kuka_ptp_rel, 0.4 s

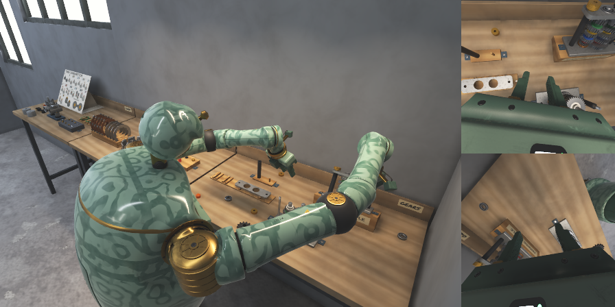R joints 107 17 -89 45 134 -120 -21, 647 -198 1052, 1 0 -100, -100 0 -1, 66. L joints 87 22 -68 95 94 -122 -70, 598 99 1031, 49 5 -87, 10 -100 0, 36. Torso joints 296. Base. Camera -52 -618 1648, 42 76 -49, 87 -49 -2

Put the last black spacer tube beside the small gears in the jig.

R: PTP_REL {A1 -0.18, A2 -0.05, A3 0.00, A4 -0.11, A5 -0.15, A6 0.16, A7 -0.15}
L: PTP_REL {A1 -3.28, A2 11.37, A3 3.77, A4 2.15, A5 -1.57, A6 1.93, A7 -4.13}
SET_torso({t1 1.1})
